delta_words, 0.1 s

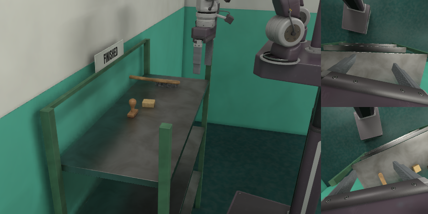R 233 313 1529, 0 100 0, -44 0 -90, 110. L 159 344 1141, 0 100 0, -44 0 -90, 110. Camera 600, 1 41 91, 100 -2 0

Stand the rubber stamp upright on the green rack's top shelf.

R right 1 L near 1
